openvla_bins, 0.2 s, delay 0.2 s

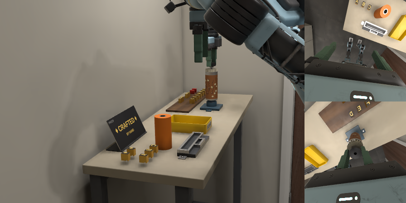R 269 -173 1733, 4 97 23, 60 -20 77, 35. L 136 -128 1056, 4 97 23, 25 -23 94, 110. Base. Camera 443, -4 -97 -23

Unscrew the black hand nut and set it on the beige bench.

122 122 112 128 133 130 56 128 128 128 128 128 128 255 128 128 128
